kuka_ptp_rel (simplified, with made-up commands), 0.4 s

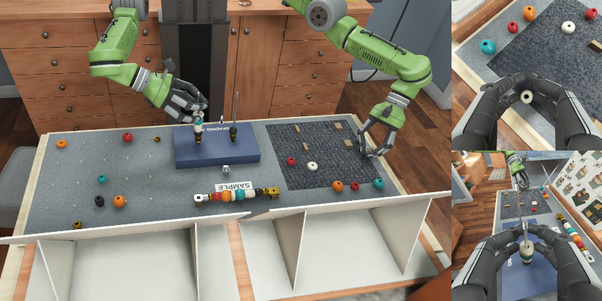R joints 10 -24 85 33 99 -112 40, 519 -46 168, 16 87 -47, 98 -18 0, 0, tips 18 -7 146, 18 6 146, -18 19 147, -18 -20 146. L joints 40 31 31 22 67 -102 29, 599 439 36, 37 -44 -82, -77 -64 0, 0, tips 18 5 147, 18 -8 147, -18 -18 147, -18 18 147. Torso joints 796. Base. Camera 1249 -132 757, -69 16 -71, 16 99 6

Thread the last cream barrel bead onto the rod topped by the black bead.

L: PTP_REL {A1 -0.05, A2 -0.51, A3 0.64, A4 0.18, A5 0.13, A6 -0.30, A7 0.36}
L: GRIP(0.4)
L: SET_thumb({thumb_x 0.0, thumb_y -4.0, thumb_z -1.4})
L: SET_index({index_x 0.0, index_y 3.0, index_z -1.1})
L: SET_middle({middle_x 0.0, middle_y 3.5, middle_z -0.9})
L: SET_ring({ring_x 0.0, ring_y -3.4, ring_z -0.8})
